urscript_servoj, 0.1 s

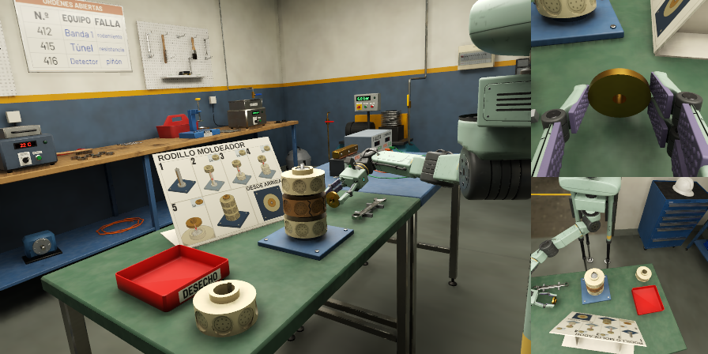R joints 54 77 -75 38 -45 107 -99, 786 -186 843, -2 92 -40, 100 2 0, 56. Torso joints 619. Base. Camera -29 759 1213, 77 -60 -22, -63 -77 -8
servoj([0.9508, 1.3399, -1.3121, 0.6592, -0.7842, 1.8647, -1.7365])
rq_move(135)
set_torso([0.619])
set_base([0.000, 0.000, 0.0000])

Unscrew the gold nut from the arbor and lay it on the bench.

servoj([0.9757, 1.3033, -1.2933, 0.6769, -0.7577, 1.8381, -1.7165])
rq_move(156)
set_base([0.000, 0.000, 0.0001])
